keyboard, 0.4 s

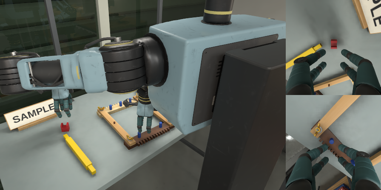R 13 567 704, -1 100 2, 11 -2 99, 24, tips 19 -20 131, 19 20 131, -19 20 131, -19 -20 131. L -339 532 768, 0 100 1, -15 -1 99, 36, tips 19 26 131, 19 -26 131, -19 -26 131, -19 26 131. Base. Camera 641, 0 50 86, 100 -1 0

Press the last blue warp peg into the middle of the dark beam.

R> d74 r5 w61 k1 e1
